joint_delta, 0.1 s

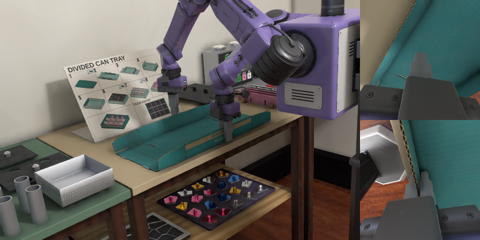R joints 97 -5 69 94 -61 -81 33, 354 118 816, 1 0 -100, 100 -7 1, 7. L joints 136 -3 11 90 6 -53 -40, 552 158 890, 2 -1 -100, -93 -36 -2, 0. Torso joints 706. Base. Camera -491 1124 1335, 69 -65 -32, -71 -70 -9

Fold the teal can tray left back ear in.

R490509502455510491452497 L446516434404555455607501 B500500500
